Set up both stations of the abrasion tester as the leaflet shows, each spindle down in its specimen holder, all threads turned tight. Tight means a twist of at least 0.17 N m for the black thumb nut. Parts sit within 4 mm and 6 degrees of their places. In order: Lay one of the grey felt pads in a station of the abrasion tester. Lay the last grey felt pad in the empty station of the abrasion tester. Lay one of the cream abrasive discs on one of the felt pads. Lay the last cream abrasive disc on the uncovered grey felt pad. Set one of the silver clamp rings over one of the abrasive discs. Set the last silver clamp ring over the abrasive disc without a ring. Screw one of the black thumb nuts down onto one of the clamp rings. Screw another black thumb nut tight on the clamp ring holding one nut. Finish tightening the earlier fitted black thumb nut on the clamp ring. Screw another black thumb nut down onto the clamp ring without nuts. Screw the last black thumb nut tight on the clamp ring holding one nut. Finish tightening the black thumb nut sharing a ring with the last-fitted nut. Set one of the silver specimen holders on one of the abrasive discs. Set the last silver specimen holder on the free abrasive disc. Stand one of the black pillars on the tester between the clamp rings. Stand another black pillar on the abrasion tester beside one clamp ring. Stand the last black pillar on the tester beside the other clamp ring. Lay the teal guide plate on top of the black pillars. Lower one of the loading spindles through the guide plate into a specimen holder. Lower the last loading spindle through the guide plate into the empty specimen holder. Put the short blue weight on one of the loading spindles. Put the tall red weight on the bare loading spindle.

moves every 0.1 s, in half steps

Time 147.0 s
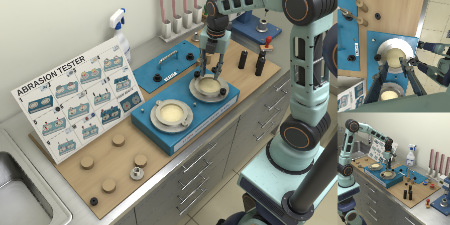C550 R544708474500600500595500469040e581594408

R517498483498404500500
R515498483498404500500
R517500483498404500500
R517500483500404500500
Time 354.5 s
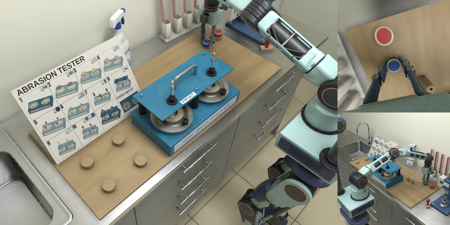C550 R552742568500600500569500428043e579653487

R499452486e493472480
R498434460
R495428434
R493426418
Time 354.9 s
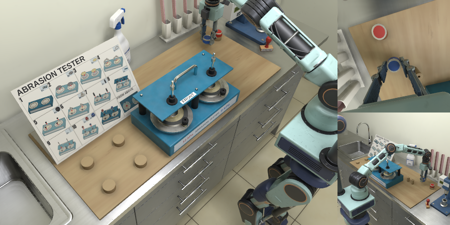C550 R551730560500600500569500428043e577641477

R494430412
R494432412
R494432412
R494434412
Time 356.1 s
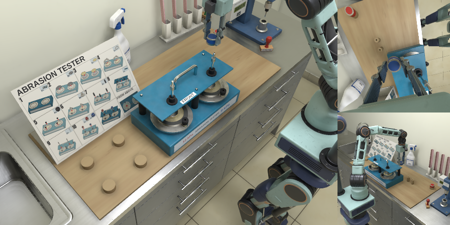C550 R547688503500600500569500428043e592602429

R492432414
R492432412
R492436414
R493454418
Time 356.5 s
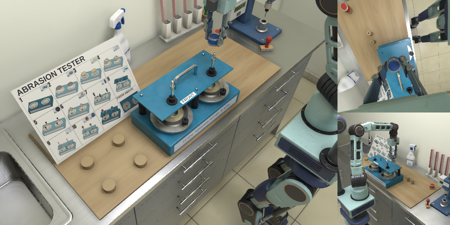C550 R545674484500600500569500428043e606595421

R495474424500500500500
R496502452
R499520480e500500490
R498518498e490504492
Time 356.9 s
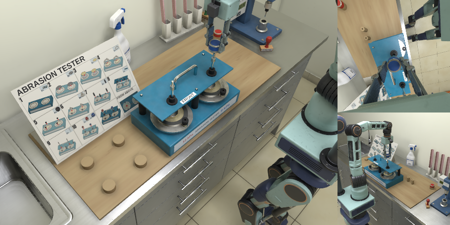C550 R544673473500600500569500428043e612593418

Re496502498
R500498500
hold
hold
hold
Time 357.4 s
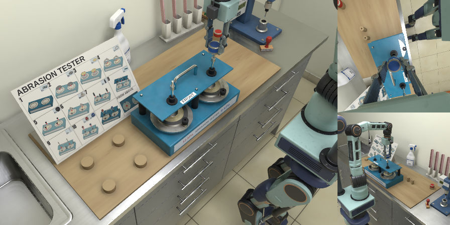C550 R544674473500600500569500428043e612593418

hold
R502500500
R502502500500502500500
R502508500
R502512500
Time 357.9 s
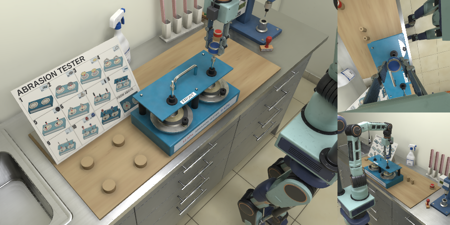C550 R544676473500600500568500427043e612593418

R500514500
R500512500
R500506500
hold
hold
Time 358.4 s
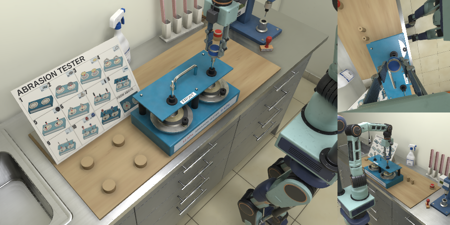C550 R545678473500600500568500427043e611594418

R500508500
R500514500
R500518502
R502514504
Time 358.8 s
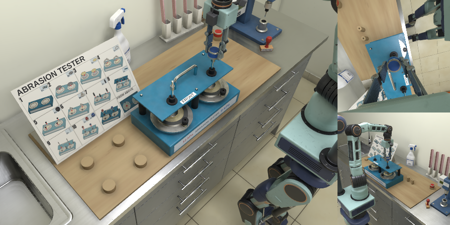C550 R545681474500600500568500427043e610594418

R502508502
hold
hold
hold
R500500500
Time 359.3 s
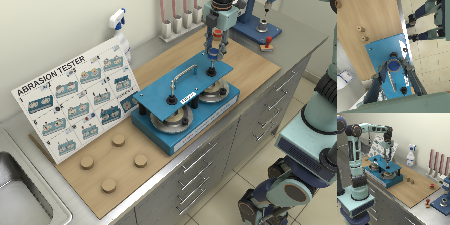C550 R545682474500600500568500427043e610594418

R500502500
hold
hold
R500502500500500500517
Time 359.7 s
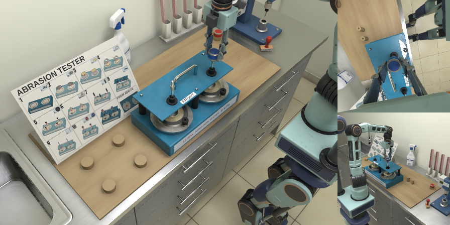C550 R545682474500600500568500427043e610594418

hold
hold
hold
hold
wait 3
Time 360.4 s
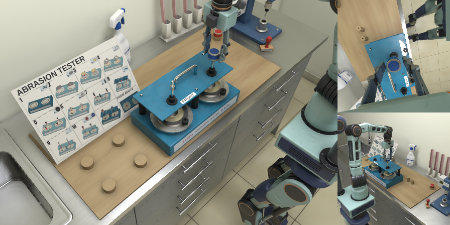C550 R545682474500600500568500427060e610594418

R500478502
R502456510
R508446536500498498500
R515456567502496498500
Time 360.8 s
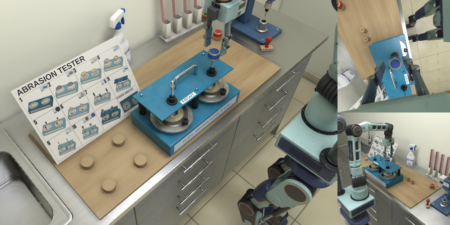C550 R546675477500600500569500427060e610594419

R516486587502496498500
R520516595502496496500
R520538597
R520546595504496498500
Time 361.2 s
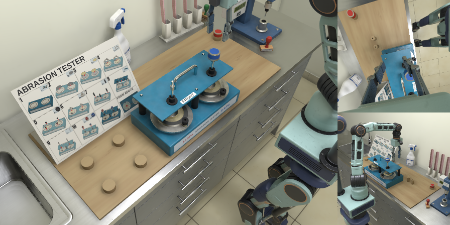C550 R550676497502600501571499429060e600598426

R520548593504496498500
R520548591504496498500
R518548591504494498500e452536548
R520550593506494496500e456538552
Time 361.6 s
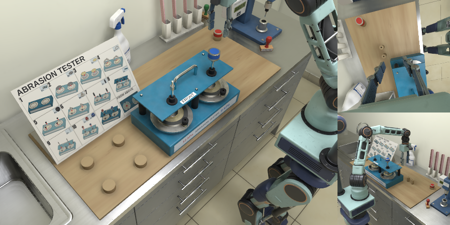C550 R554687517504600503573499432060e589605436

R518548591506496498500e466538557
R518548591504496498500
R518548591504494498500
R518548591506494498500
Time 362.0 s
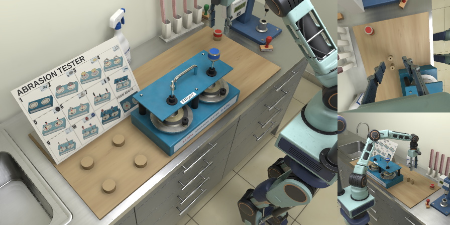C550 R558697537507600506576499435060e582615451

R518548589506496498500
R518548591506496498500
R518548593504496498500
R518548591504496498500
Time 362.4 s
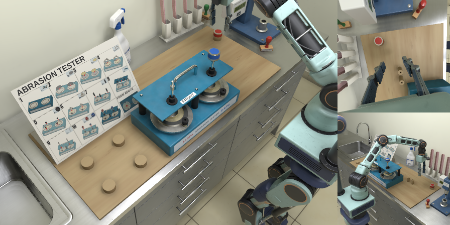C550 R562708557509599509578499437060e580626467

R520548591504496500500
R518548589504496500500
R517550581504496500500
R511550567504498500500
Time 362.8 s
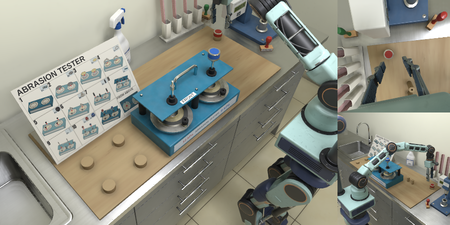C550 R567719576509599511580499440060e583641484

R506542540504498500500
R501532518
R498516504
hold
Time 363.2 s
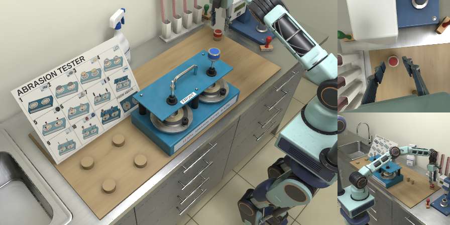C550 R568726582509599512580499440060e585648489

hold
hold
hold
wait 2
R500522502
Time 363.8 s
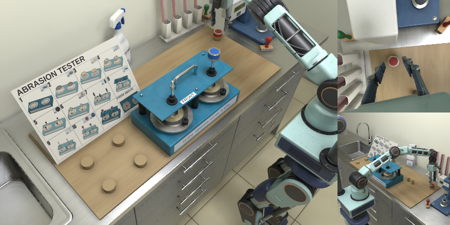C550 R567726582509599512580500440060e585647489

R498544504
R498552504
R498544502
R500532500
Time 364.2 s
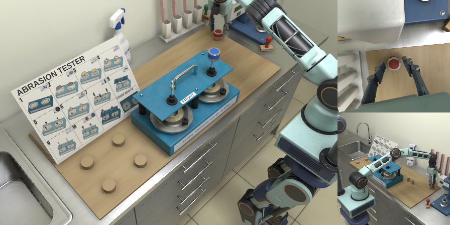C550 R567736582509599512580500440060e584652490

R500522500
R500510500
hold
R500500500
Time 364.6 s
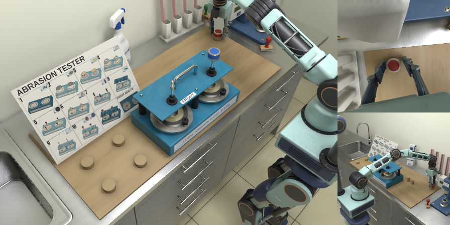C550 R567739582509599512580500440060e584653491

hold
hold
hold
R500500500500500500460
R500500500500500500460
R500500500500500500460
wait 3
R500500500500500500460
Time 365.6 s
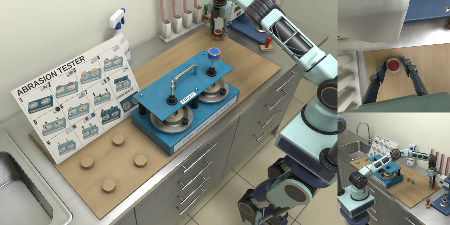C550 R567739582509599512580500440045e584653491

R500500500500500500460
R500500500500500500490
R500500500500500500490
R500500500500500500490
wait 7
R500502500
hold
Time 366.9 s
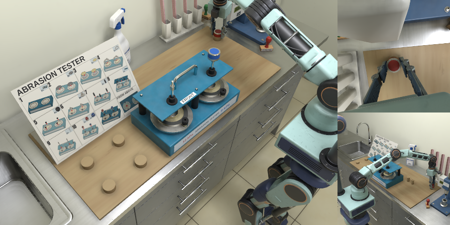C550 R567739582509599512580500440043e584653491

hold
R500478500e496494494
R498450496
R493418484
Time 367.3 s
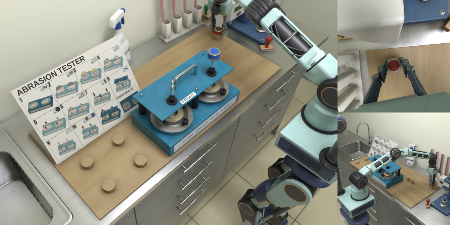C550 R567732582509599512580500440043e583651490

R487400469
R478402449
R473414435
R467428423
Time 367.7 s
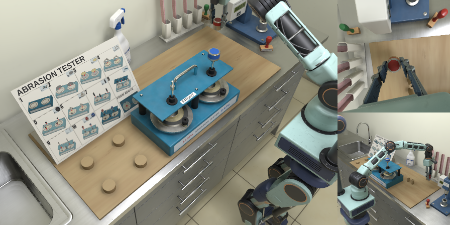C550 R562713570509599513580500440043e581637479

R464438414
R462450408
R462456406e483456417
R460460406e485462419
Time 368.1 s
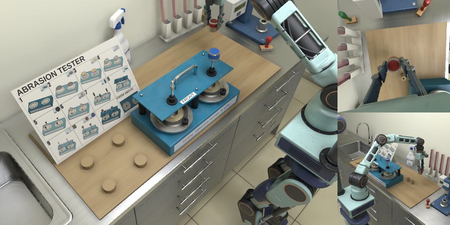C550 R554703550509599513580501440043e578625462

R460464404e493462422
R460466404e501464426
R460466404
R460464404
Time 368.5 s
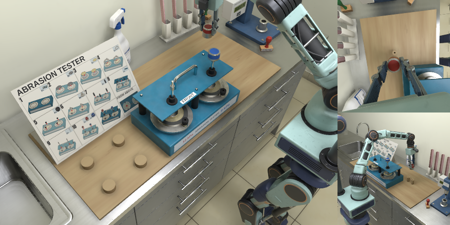C550 R545696530509599513580500440043e577617445

R460466404500500498500
R460464404
R460466406
R460464404
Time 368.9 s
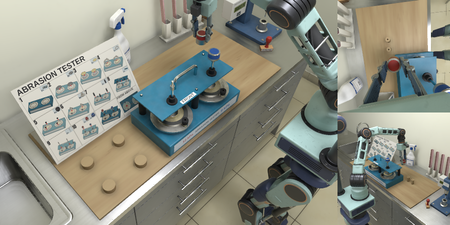C550 R536690509510599513580500440043e580611431

R462466404
R460466406
R460466406e510494452
R460466404
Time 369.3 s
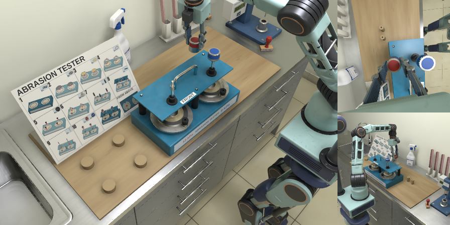C550 R527683488510599513580500440043e584608420

R460466402
R460466406
R460466404
R460468406
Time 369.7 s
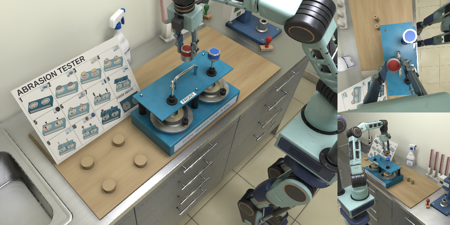C550 R518676467510599513580500440043e586608412

R460466404
R460466406
R460468404
R462474410e485520471
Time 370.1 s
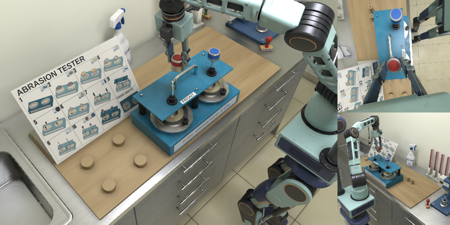C550 R510669446510599513580500440043e584610406

R467484419e485520473
R480502449
R491516478
R498514496
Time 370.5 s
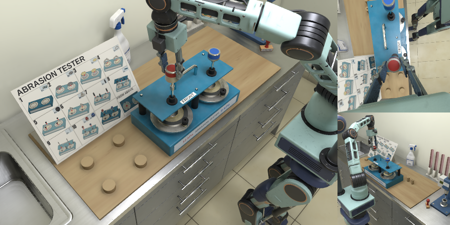C550 R506671437510599512580499440043e582613402

hold
hold
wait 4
R502498500
R504500500
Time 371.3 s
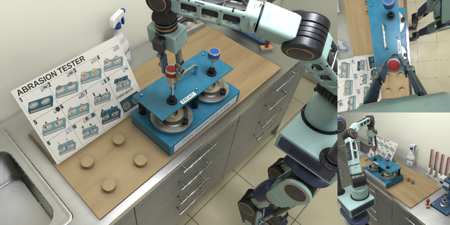C550 R506671437510599512580500440043e582613401

R502504500
R502508500
R500512500
R500510500
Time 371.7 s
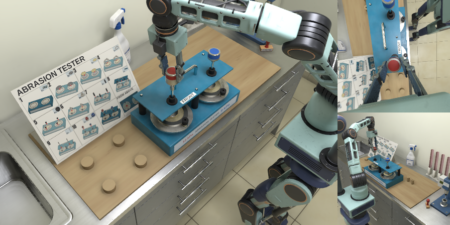C550 R506673437510599512580500440043e582613401

R500506500
hold
hold
hold
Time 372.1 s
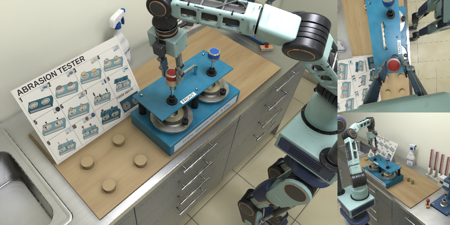C550 R506675437510599512580499440043e582613401

R502504500
R502510500
R502514502
R502514504
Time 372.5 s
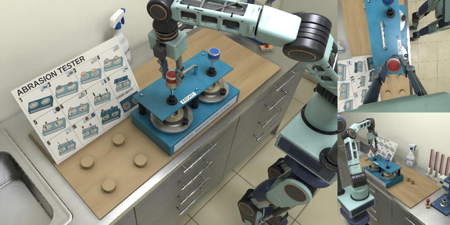C550 R506678437510599512580499440043e582613400

hold
R502500502502500500500
hold
hold
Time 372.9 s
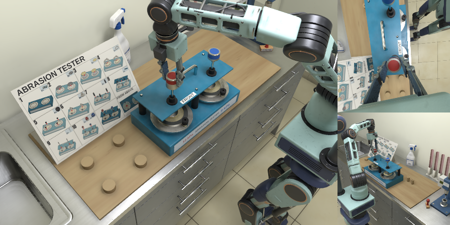C550 R506679437510599513580500440043e583613400

R500496500
hold
hold
R500500500
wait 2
R500502500500500500517
hold
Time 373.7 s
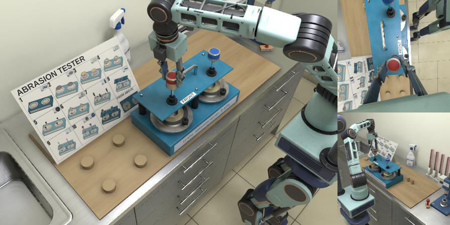C550 R506679437510599513580500440048e582613400

hold
hold
hold
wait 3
R500482500
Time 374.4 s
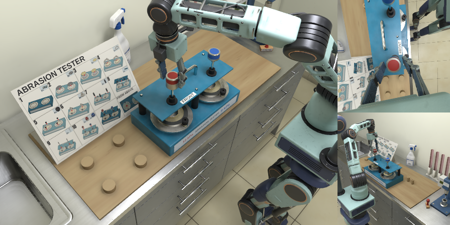C550 R506679437510599513580500440060e582613400

R502462498500500500508
R510444490498500502500
R519434481494500504515
R529442467492500506500
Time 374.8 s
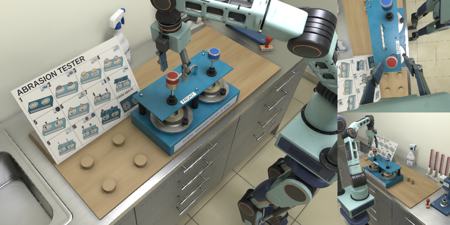C550 R508668435508599511580500440074e586610401

R536460461492500506506
R531476465494500504500
R519486481
R506496492
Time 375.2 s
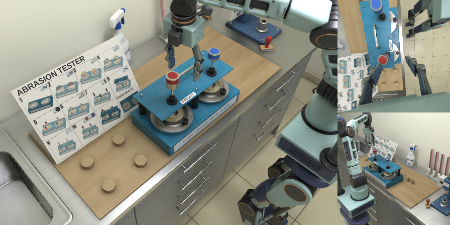C550 R515662429505600507580500440080e595604401

R502500496
hold
hold
hold
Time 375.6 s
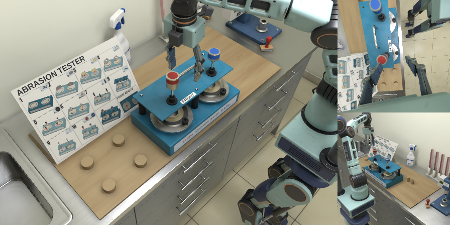C550 R515661428505600507580500440080e595604401

hold
hold
hold
hold
